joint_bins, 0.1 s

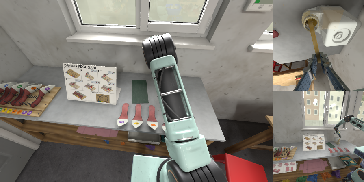R joints -22 56 -20 70 -26 59 106, 666 -57 194, 9 -62 -78, 99 15 0, 12. Torso joints 409. Base. Head 6 49. Camera -2 143 762, 66 7 -75, 10 -99 0

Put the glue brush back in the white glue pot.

133 128 131 126 132 127 123 17 128 128 128 128 128 128
